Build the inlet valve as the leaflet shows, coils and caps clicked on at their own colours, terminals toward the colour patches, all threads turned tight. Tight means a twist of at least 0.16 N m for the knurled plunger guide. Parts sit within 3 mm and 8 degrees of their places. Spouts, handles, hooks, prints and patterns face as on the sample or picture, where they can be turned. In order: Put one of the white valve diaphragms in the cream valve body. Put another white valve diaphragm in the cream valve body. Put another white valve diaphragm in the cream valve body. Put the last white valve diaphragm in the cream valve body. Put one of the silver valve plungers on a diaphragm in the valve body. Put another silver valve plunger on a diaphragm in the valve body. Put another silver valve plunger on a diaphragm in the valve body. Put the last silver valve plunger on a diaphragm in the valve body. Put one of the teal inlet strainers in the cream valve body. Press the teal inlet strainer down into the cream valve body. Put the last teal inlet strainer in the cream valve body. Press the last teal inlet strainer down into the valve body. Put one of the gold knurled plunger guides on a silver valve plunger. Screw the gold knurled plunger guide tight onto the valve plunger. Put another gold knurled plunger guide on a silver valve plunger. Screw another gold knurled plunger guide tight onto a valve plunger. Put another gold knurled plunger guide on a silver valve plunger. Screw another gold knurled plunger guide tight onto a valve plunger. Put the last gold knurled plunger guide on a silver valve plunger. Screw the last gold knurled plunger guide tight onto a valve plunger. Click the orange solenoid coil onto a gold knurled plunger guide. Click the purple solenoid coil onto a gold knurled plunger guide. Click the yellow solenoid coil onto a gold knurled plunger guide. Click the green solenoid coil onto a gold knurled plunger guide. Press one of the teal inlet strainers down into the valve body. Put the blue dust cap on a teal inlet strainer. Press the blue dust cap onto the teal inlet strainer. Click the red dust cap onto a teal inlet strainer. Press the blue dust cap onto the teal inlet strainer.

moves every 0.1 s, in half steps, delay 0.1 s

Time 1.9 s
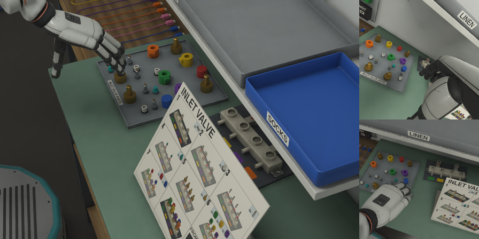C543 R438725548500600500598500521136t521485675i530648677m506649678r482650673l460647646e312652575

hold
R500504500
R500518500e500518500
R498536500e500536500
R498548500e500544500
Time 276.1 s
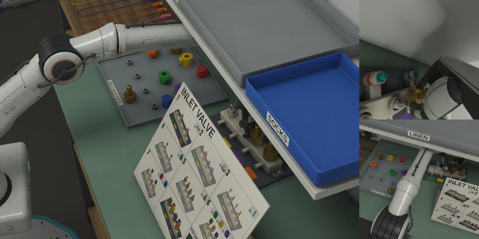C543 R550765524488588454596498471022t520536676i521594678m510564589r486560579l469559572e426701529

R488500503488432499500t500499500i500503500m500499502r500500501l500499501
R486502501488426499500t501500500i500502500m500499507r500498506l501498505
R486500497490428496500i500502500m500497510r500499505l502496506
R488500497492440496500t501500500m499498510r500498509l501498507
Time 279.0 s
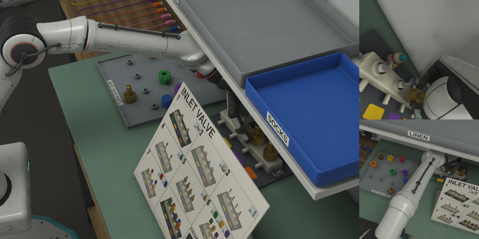C543 R550766524514583447597498522017t521539676i522592677m509563590r486559580l469559573e411685521

R508496498512570499500
R506496496510566498500
R506496496510562496500
R504496496506550496500
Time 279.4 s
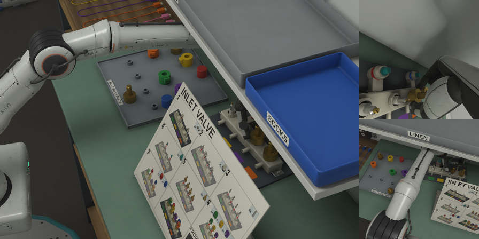C543 R550766524489589455596498472018t520538676i522592677m509564589r486560579l469559572e424698527

R502496496504536498500
R500496498502518500500
hold
hold
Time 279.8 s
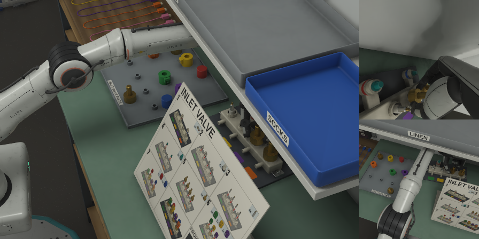C543 R550766524481590462587498451018t520538676i522592677m509564589r486560579l469559572e432711530

Rt503516496i502486496r500501500
Rt501507499i501494499
R496498502496482500500t500499500i500501500r500499500
R494498502492460502500t500499500r500499500
R492498502490446502500t500499500i500501500
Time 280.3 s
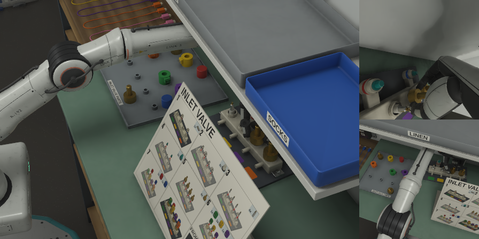C543 R550766524483590459590498456020t520537676i522593678m509564589r486560580l469559572e430708530

R492500504490438502500t500498500i500502500
R490500504488434501500t500498500
R488500501488430499500i500503500m500498506r500499505l501498503
R486502499488426497500t501499500m500497510l501496505
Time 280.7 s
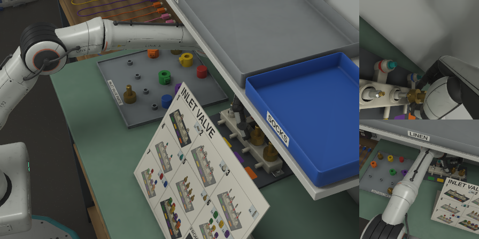C543 R550766524502584446600498500023t520535676i521595678m509564589r486560580l469559572e418692525

R486500497490434496500i500502500m500498510r500496506l501497508
R488500497494448496500m500500503r500497505
R494500496498468496500m500500503r500498504l500500505
Rm500500503r500500503
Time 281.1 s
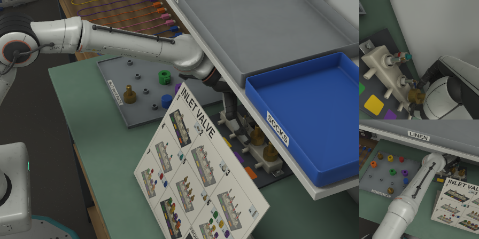C543 R549766525530579446588499547023t521535676i522598678m509561599r486556587l470555580e406682518

Rm499502505r500500503l501500503
R498498498502500502500m500500503l501500502
R498498498m500500503r500501502
Rm500500502r500501502
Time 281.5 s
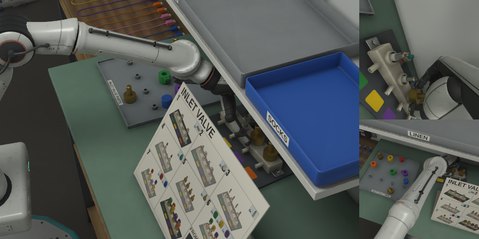C543 R549766524533579448586499552024t521535676i522599678m509562603r486556591l470555584e405681517

hold
hold
Rt501504500i500497500
hold
Rt500504500i499497500
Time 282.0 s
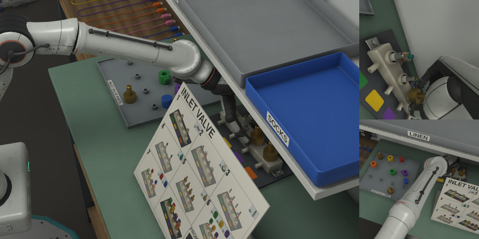C543 R549766524533579448586499552023t521536676i522598678m509561605r486557593l470556585e406681517

Rt500499500i500497500
Ri500496500
Ri500496500
Ri500496500
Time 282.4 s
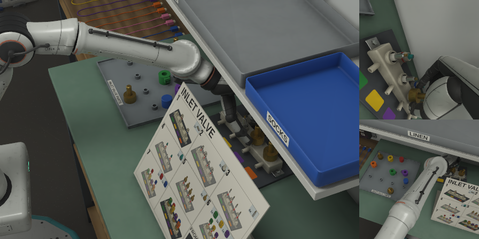C543 R549766524533579448586499552019t521537676i522594678m509562605r486557593l470556585e406681517

Ri500496500
Rt500504499i500497499
Rt501511498i501491497m500500496r499501497l500501497
Rt501513497i502488496r500500496l501500496
Ri502488497m500500495r500500496l501501496
Rt501512498m500500495r500500496l501501496
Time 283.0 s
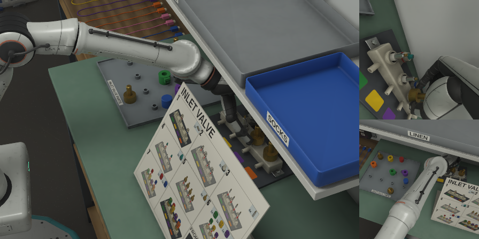C543 R549766524533579448586499552016t521539676i522591677m509562602r486557590l470556582e406681517

R498498500500498500500i501488497r500500496
Rm500500496r500501496l500501497
R498498498500498500500t501512497m500500496r500501496l500501497
R498498498502502500500
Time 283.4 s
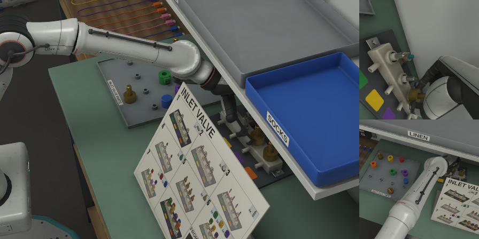C543 R549766524533579448585499552016t521539676i522591678m509562596r486557585l470557578e405681517

R502498500504518502500m500500496r499501497l500501497
R504496500506536502500
R508496500510554502500t501512497i502486496m500501497r499502498l500501497
R510496500512566501500t501514497i502484496m500502498r500502498
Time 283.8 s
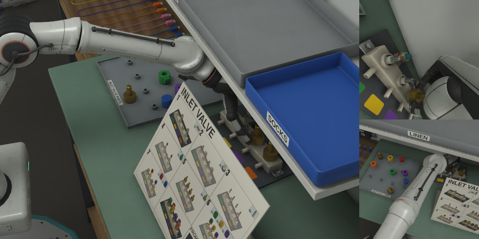C543 R549766524525581447591498541016t521540676i522591678m509562591r486558581l469559574e408683519

R510496498512570501500t502516496i503483495
R508496496512568499500t502517496r500502499
R506496496510568498500
R506496496510562498500
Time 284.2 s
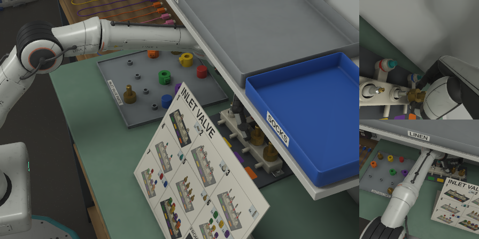C543 R550766524498587451600498491017t521539676i522590677m509564589r486560580l469559572e420694525

R504496496508550498500
R500498496504538498500
R498498498502520498500
R498498500500506500500
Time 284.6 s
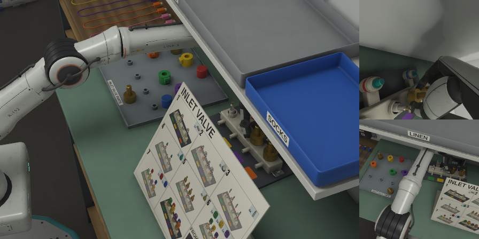C543 R550766524482590461589497454017t521539676i522590677m509564589r486561579l469559572e431709530

hold
hold
Rt502512497i501489497
R498498500500498500500t500503499i500497499
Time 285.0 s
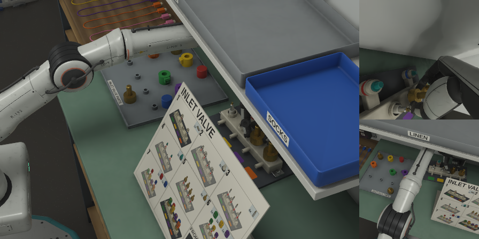C543 R550766524481590461587497451017t521539676i522591678m509564589r486561579l469559572e432711530

R496498500496482502500t500499500i500501500
R494498502492462502500t500499500
R492498504490446502500t500498500i501501500
R492498504490438502500t500497500i500502500
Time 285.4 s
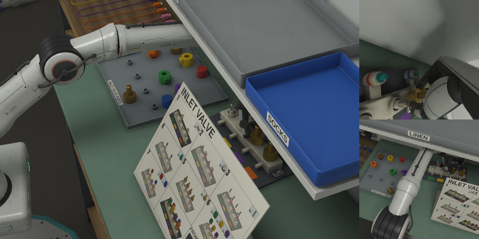C543 R550766524487588454595497469019t521538676i522593678m509564589r486561579l469559572e428704529

R490498502488432501500t500497500i500503500
R488500501488428499500
R486500499488426497500
R488500497490434496500i499502500m500498507r500497504l501498505
